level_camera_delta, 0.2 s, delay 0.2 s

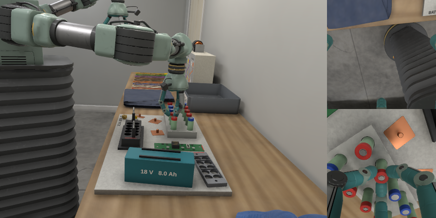R 53 292 878, -1 100 0, -55 0 84, 15, tips 0 -16 145, 14 8 146, -13 7 146. L -212 48 1219, 0 100 0, 47 0 -88, 142, tips 0 82 147, 71 -41 147, -71 -41 147. Base. Camera 379, 2 30 95, 100 -6 0

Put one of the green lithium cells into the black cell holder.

R500476500500500500485t500516492i479488487m521489487 B500500500
